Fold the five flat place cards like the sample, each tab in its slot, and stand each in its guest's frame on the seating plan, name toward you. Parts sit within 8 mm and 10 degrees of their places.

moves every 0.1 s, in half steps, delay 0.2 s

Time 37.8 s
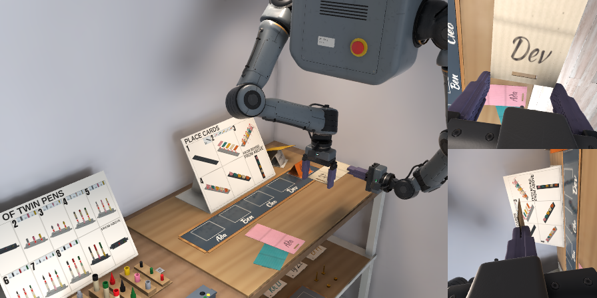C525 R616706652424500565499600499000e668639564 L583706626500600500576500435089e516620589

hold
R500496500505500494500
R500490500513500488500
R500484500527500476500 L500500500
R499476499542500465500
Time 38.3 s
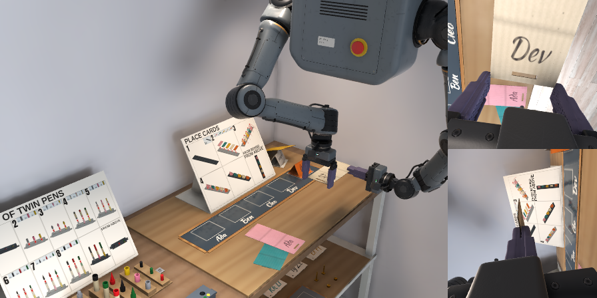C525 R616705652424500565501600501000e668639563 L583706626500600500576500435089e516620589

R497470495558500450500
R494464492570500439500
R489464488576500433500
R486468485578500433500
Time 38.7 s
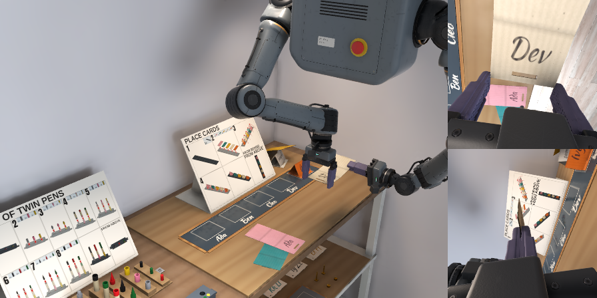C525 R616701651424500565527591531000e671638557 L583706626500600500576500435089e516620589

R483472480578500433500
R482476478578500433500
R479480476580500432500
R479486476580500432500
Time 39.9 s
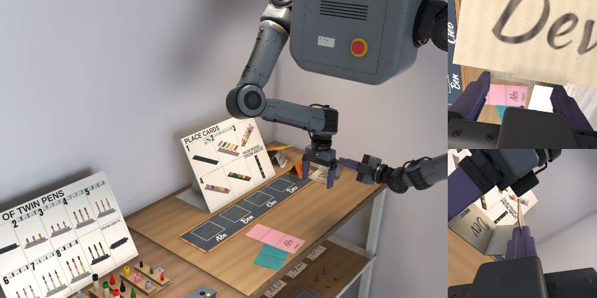C525 R603690636424500565522406525000e685631545 L583707626500600500576500435089e516620590

R480518477573500436500e504500522
R483518480566500444500
R485518484554500454500
R489518488542500462500
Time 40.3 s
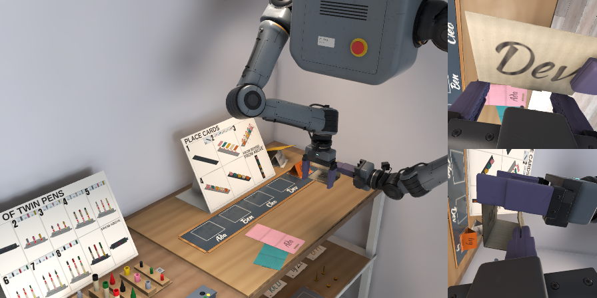C525 R598693631424500565472410467000e686631548 L583707626500600500576500435089e516620590

R494514495528500474500
R498508496516500485500
R497504497
R499502499501500499500
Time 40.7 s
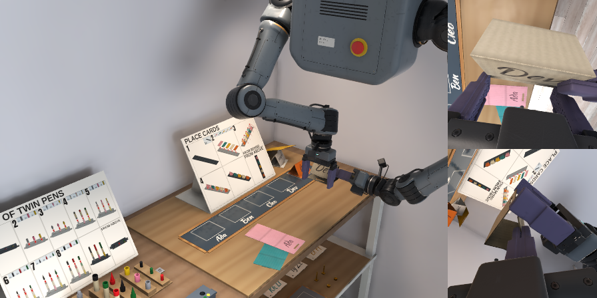C525 R596696628424500565450437441000e684632551 L583707626500600500576500435089e516620590

hold
hold
hold
hold
hold
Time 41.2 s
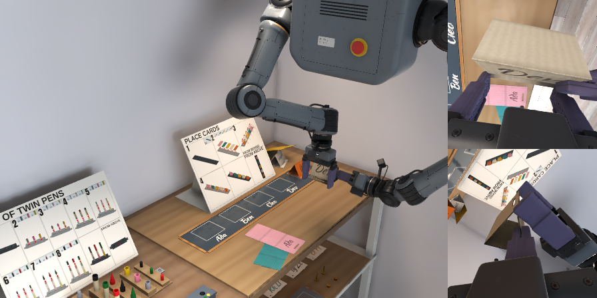C525 R595697628424500565448440439000e684632551 L583707626500600500576500435089e516620589

L501498501
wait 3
R500502500507500493500
R499506499515500486500
R497508497518500486500
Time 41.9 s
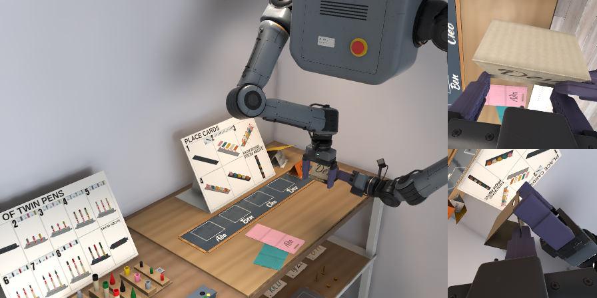C525 R596697628424500565448440439000e684632551 L583706626500600500576500435089e517620590

R496508496515500486500
R497504497508500491500
R500502500
hold
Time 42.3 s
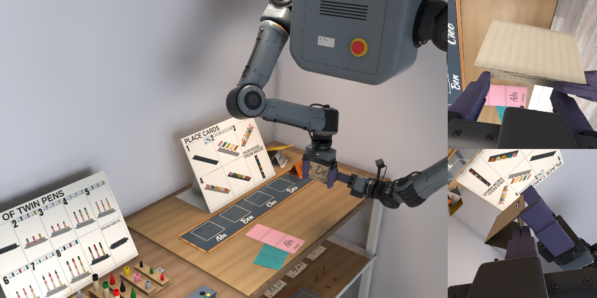C525 R595698627424500565443453433000e683633552 L583706626500600500576500435089e517620590

hold
R500502500501500499510
R500502500501500499507
R504502496
R512502489
R522500482
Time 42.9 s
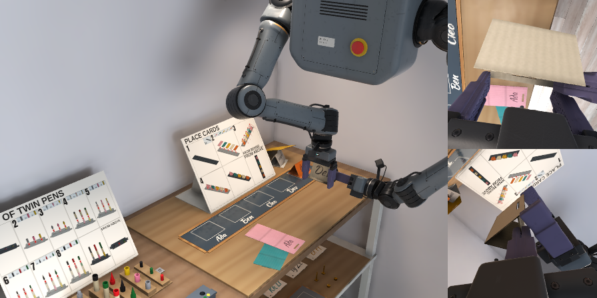C525 R595698627424499565442455432001e683633553 L583707626500600500576500435089e517620590

R528500477
R524500479 Le490508520
Le472520553
L499500501e463526577
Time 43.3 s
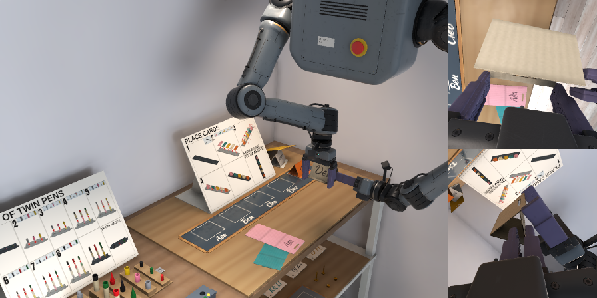C525 R600699623424500565442455432010e686631550 L583706626500600500576500435089e516620590

Le464524586
Le469520585
Le475514582
Le480510576
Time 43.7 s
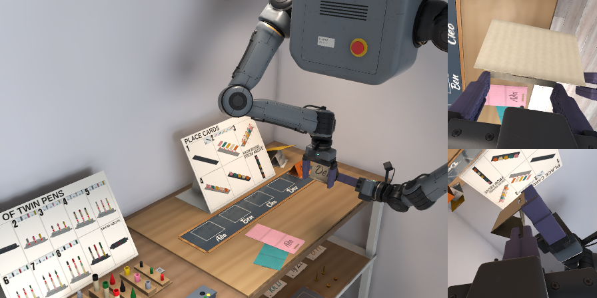C525 R601698622424500565442455432005e687631549 L583706626500600500576500435089e509625604

Le483506570
Le485502565
Le488500559
Le489496552
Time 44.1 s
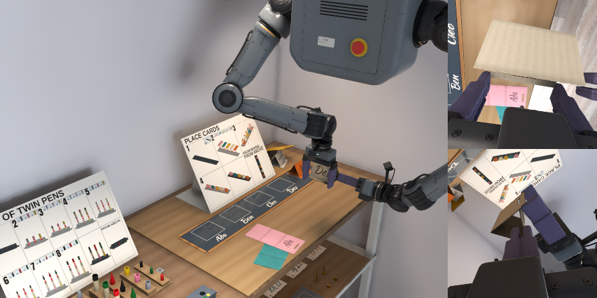C525 R601699622424500565442455432005e687631549 L583706626500600500576500435089e504628622

Le491494546
Le492494539
R501500499 Le491494546
Le492492539
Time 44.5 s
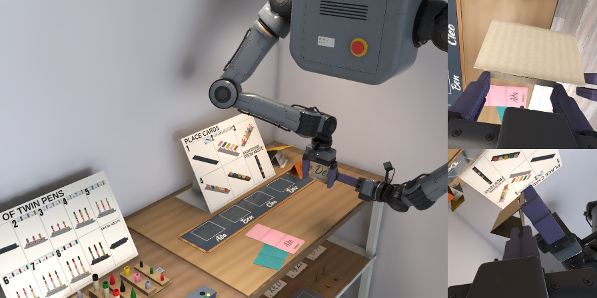C525 R601698622424500565442455432005e687631549 L583706626500600500576500435089e502628633

Le493492526
Le494492524
Le496494523
Le498494520
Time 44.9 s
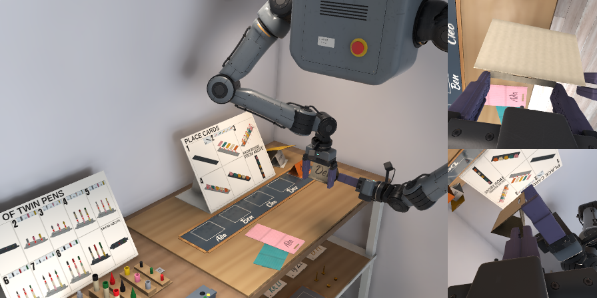C525 R601699622424500565442455432005e687631549 L583706626500600500576500435089e501626643

Le498494517
hold
Le502498515
R501500499499500501511
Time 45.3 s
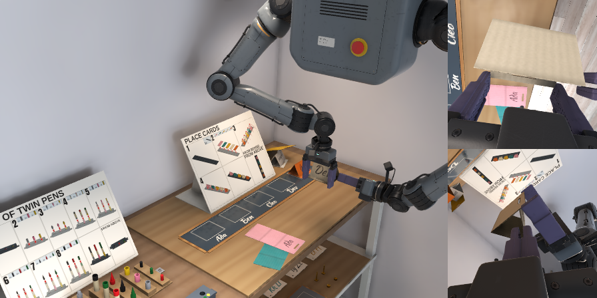C525 R601698622424500565442455432005e687631549 L583706626500600500576500435089e500625649

R514502499491500508500 L505500510
R530506500481500515500 L510502509
R547512513465500530500 L523508526
R557514535447500547500 L534514546
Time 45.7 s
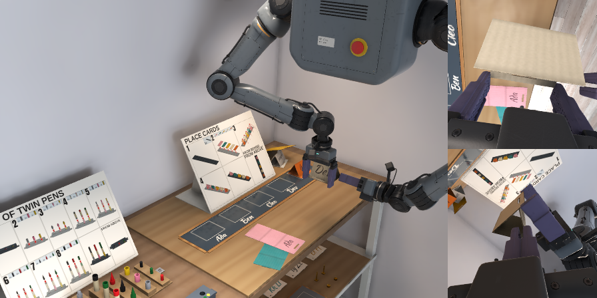C525 R603699622424500565444449434005e687630549 L584706627500600500576500435089e500625650

R557516551431500559500 L539522564499494501500e529526429
R553518555420500568500 L540532579499484501500e547530427
R548516554416500573500 L530540589499468501500e555528426
R542516549416500573500 L518546585499452501500e557524436
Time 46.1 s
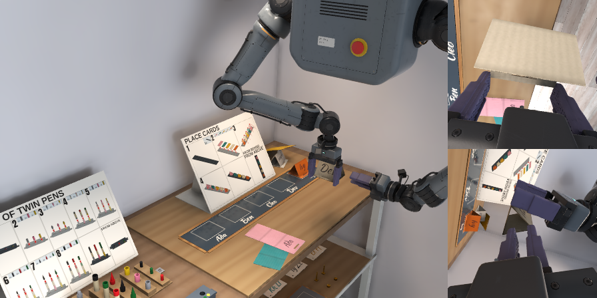C525 R615702630424500565472410467016e688630549 L591710638500600499578500438089e504629638

R532514542418500571500 L502548588499434501500e558522447
R525510535418500571500 L487550590499420501500e562518451
R517508523415500571500 L472552585499414501500e565514454
R511504512415500571500 L465550581497410500500e570512463
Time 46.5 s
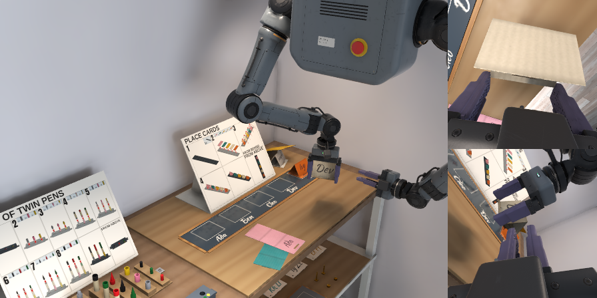C525 R623705641424499565525408529016e684633554 L594721658499600496597500475089e517635622

R505502507418500571500 L455548580497410500500
R500500503418500571500 L448546577499412499500
R499500501418500571500 L446544570500424500500e557512505
R501500499416500573500 L447542562500440500500e544512523
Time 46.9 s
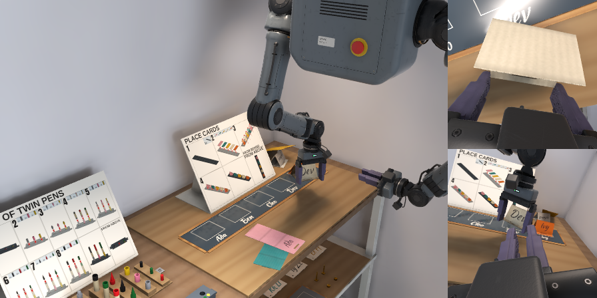C525 R625706643424500565562468572016e680635556 L585732675503600493591500541089e533637613

R499500501416500573500 L452538554499460499500e533510529
R500500500418500571500 L460534542499476499500
R500500500419500573500 L469532531500488500500
R500500500419500573500 L479528521
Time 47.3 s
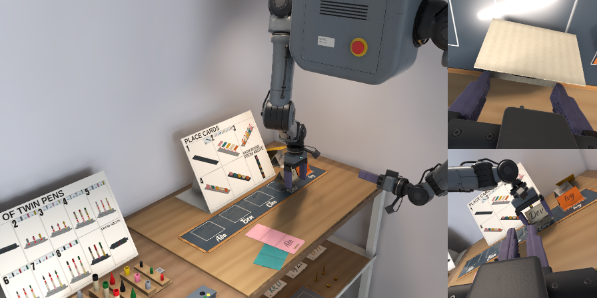C525 R625706643424500565560541569016e676636556 L575740686507600493569500573089e545640616

R499500501426498565500 L489522512
R500500500437498556500 L496514504
R500498500453500541500 L499508501
R499500499470500524500 L500504500500500500510
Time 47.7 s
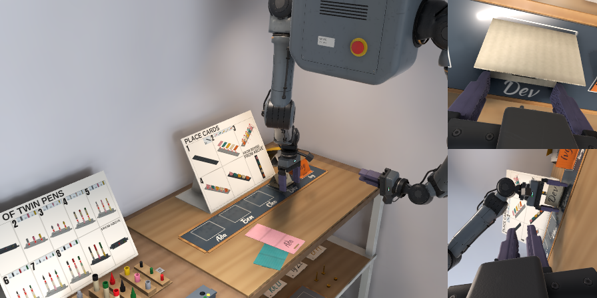C525 R625706643424500565516597519016e671638560 L569747691507600494565500576089e546641622

R500500500487500512500 L500502500
hold
hold
hold
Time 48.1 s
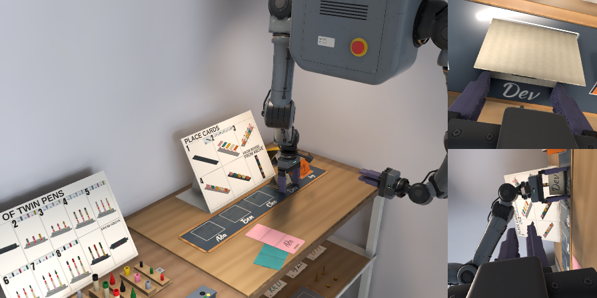C525 R625706643424500565500600500016e669639561 L569748691507600494565500576089e546641623

hold
L500500500
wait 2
L503494497
L508484494
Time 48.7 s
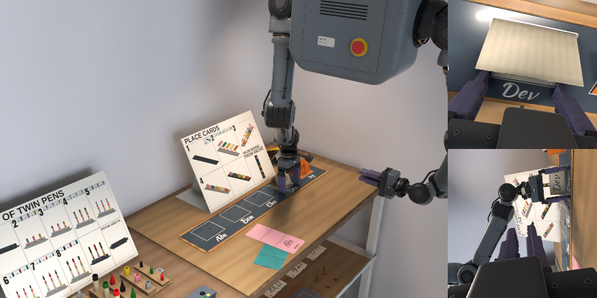C525 R625706643424500565500600500016e669639561 L569748691507600494565500576094e546641623

L514468491
L518450495
L522434512500502500500
R500500500 L523426534
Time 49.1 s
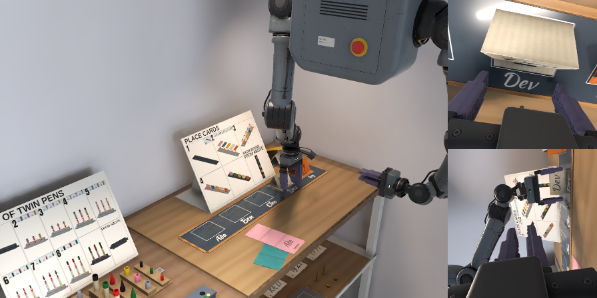C525 R625706643424500565500600500016e669639561 L571743690507600494565500576094e546641620

L520432558499504499500
L516444576499508499500
L509458589499512499500
L505470593499512499500
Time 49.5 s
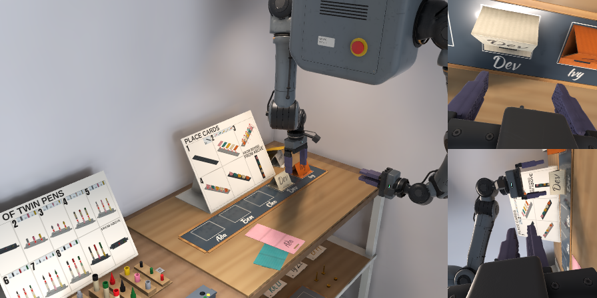C525 R625706643424500565500600500016e669639561 L576728699507600493567500574094e549641620

L504476595499512499500
L503482596500514497500
L498488598500514497500
L497492596500514500500
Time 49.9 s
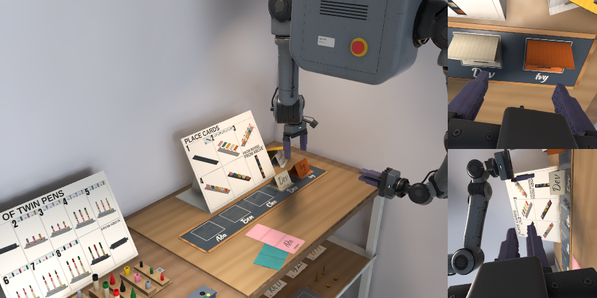C525 R625706643424500565500600500016e669639561 L577721720508599492574500567094e555642637

L494496591500514500500
L489500581500512497500
L487502566500510497500
L487502550500508500500
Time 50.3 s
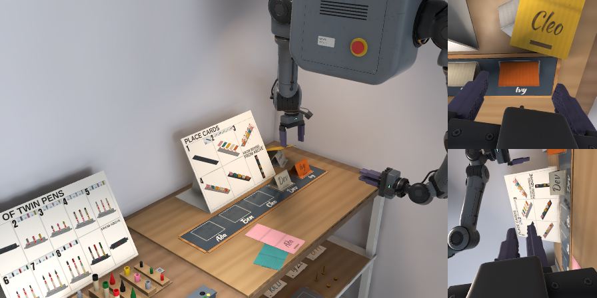C525 R625706643424500565500600500016e669639561 L576720738508599490580499560094e556639659

L489504530500506500500
L491504516
L495502506
hold
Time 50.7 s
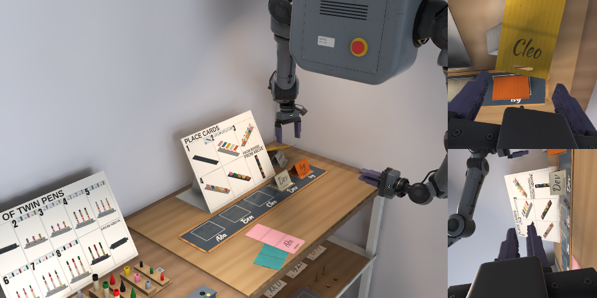C525 R625706643424500565500600500016e669639561 L573721750508599489584499554094e555634672

hold
hold
L500500500500502500500
L500502500
L501516499501500499500
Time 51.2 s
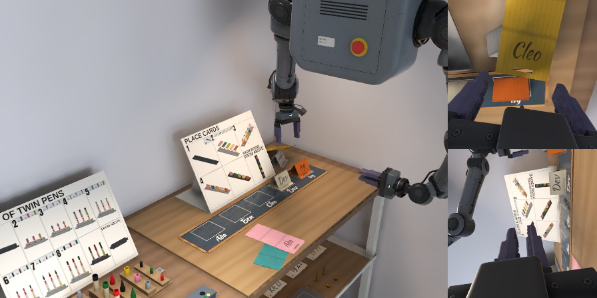C525 R625706643424500565500600500016e669639561 L573721750508599489584499554094e555634673

L503530494
L503534494501502499500
L503530497
L501524499
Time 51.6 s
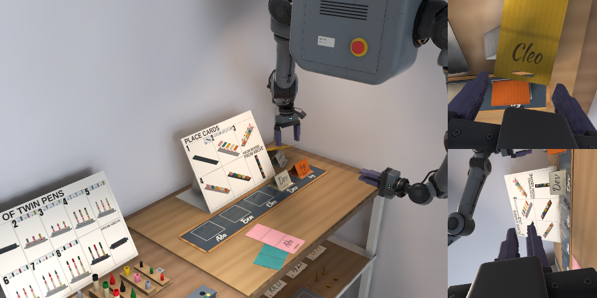C525 R625706643424500565500600500016e669639561 L573724750509599490584498554094e555633674

L501520499
L501514499
L501510499
hold
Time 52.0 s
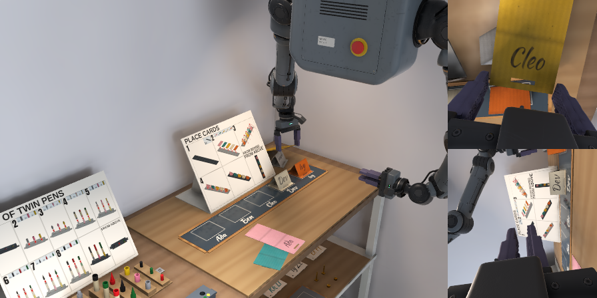C525 R625706643424500565500600500016e669639561 L574730749509599490585497553094e555632677

hold
L500500500500500500491
hold
hold
hold
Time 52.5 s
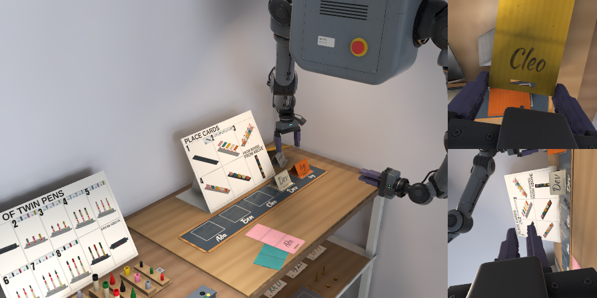C525 R625706643424500565500600500016e669639561 L574731749509599490585497553094e555632678

hold
L500500500500500500492
hold
hold
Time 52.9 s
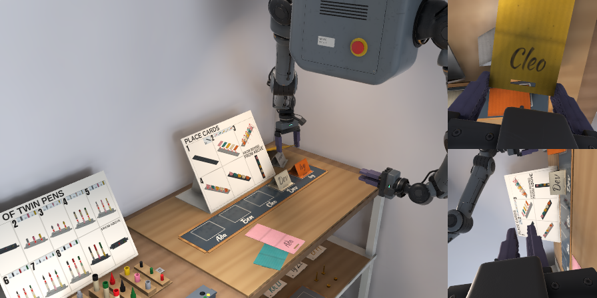C525 R625706643424500565500600500016e669639561 L574731749509599490585497553089e555632678

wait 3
Le508504494
Le518504489
Le522502490
Le521500495
R500500500500500500504 L501496501
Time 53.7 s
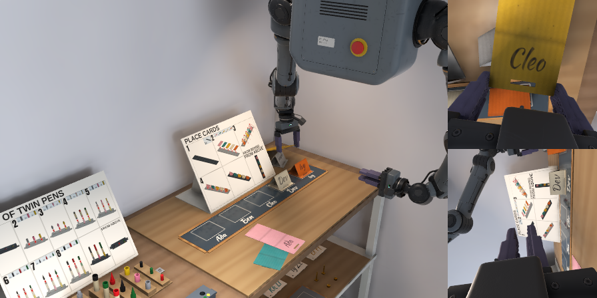C525 R625706643424500565500600500016e669639561 L574731749510599490585497553089e557632677

R500500500 L500486500e511504488
L500470497
L508448491
L516430476
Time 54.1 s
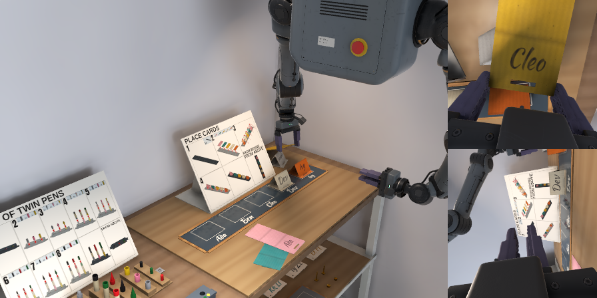C525 R625706643424500565500600500016e669639561 L574730749509599490585497553089e560633675

L530422449500504500500
L539426420500510500500
L541440397501516501500
L537456383501524501500
